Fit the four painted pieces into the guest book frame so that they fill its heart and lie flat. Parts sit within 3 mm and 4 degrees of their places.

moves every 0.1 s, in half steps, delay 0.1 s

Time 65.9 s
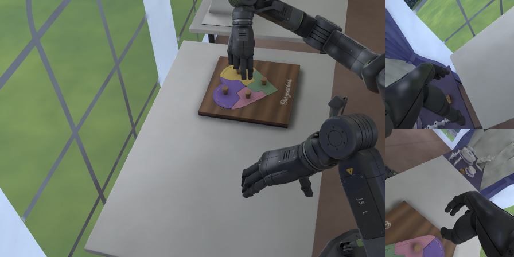C547 R520732518500600496488496401035t515522624i524572626m506572625r490540566l478539560e583727549 L525694383500600500596500473096t515512623i521394624m504394625r487393622l472396602e572687312

done
